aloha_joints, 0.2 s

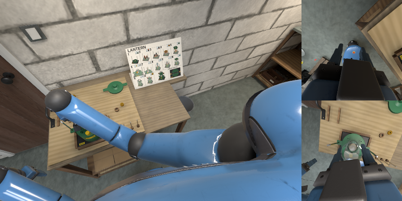R joints -47 36 91 -10 -107 21, 509 197 246, 34 14 -93, 37 -93 0, 57. L joints 45 -2 117 0 -111 -8, 327 462 82, 6 6 -100, 60 -80 -1, 54. Torso joints 721. Base. Camera 97 -26 815, 52 -20 -83, -36 -93 0
[0.783, -0.028, 2.043, -0.003, -1.929, -0.136, 0.57, -0.826, 0.627, 1.584, -0.167, -1.864, 0.368, 0.61, 0.721, 0.000, 0.000, 0.000]

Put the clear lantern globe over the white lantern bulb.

[0.784, -0.028, 2.043, -0.003, -1.928, -0.136, 0.57, -0.826, 0.594, 1.561, -0.164, -1.807, 0.380, 0.52, 0.721, 0.000, 0.000, 0.000]
